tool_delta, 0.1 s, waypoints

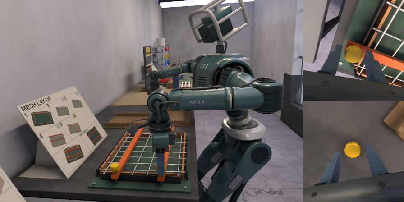R 10 402 1639, 1 100 0, 66 0 -75, 46. L 12 366 691, -1 100 0, -1 0 100, 44. Base. Camera 436, -1 22 98, 100 5 0

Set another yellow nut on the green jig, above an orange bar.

R500500518500500500500 L500500500500500500500 B500500500
